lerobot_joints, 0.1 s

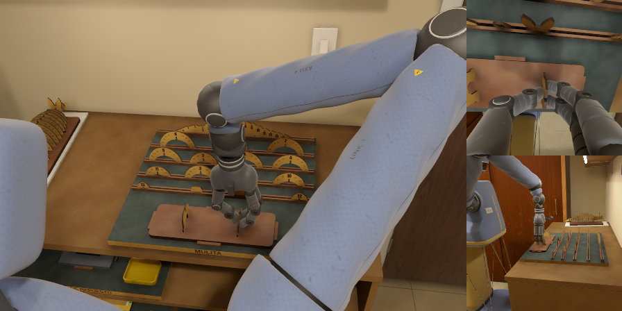R joints 127 35 -125 129 -67 16 -92, 589 -183 67, -1 -7 -100, 0 -100 7, 0, tips 0 -10 175, 15 10 177, -15 10 177. Torso joints 587. Base. Camera -147 -307 905, 75 14 -65, 15 -99 -4
{"j1.pos": 126.8, "j2.pos": 34.6, "j3.pos": -124.5, "j4.pos": 129.2, "j5.pos": -66.9, "j6.pos": 16.1, "j7.pos": -92.1, "grip.pos": 0, "thumb_x.pos": 0.0, "thumb_y.pos": -10.1, "thumb_z.pos": 175.0, "index_x.pos": 15.2, "index_y.pos": 9.8, "index_z.pos": 177.1, "middle_x.pos": -15.2, "middle_y.pos": 9.5, "middle_z.pos": 177.5, "t1.pos": 586.6, "forward.pos": 0.0, "left.pos": 0.0, "turn_left.pos": 0.0}

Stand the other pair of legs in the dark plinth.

{"j1.pos": 126.4, "j2.pos": 34.6, "j3.pos": -124.6, "j4.pos": 129.2, "j5.pos": -66.7, "j6.pos": 15.7, "j7.pos": -92.0, "grip.pos": 0, "thumb_x.pos": 0.0, "thumb_y.pos": 16.3, "thumb_z.pos": 160.0, "index_x.pos": 15.2, "index_y.pos": -10.8, "index_z.pos": 167.3, "middle_x.pos": -15.2, "middle_y.pos": -13.5, "middle_z.pos": 165.7, "t1.pos": 586.3, "forward.pos": 0.0, "left.pos": 0.0, "turn_left.pos": 0.0}
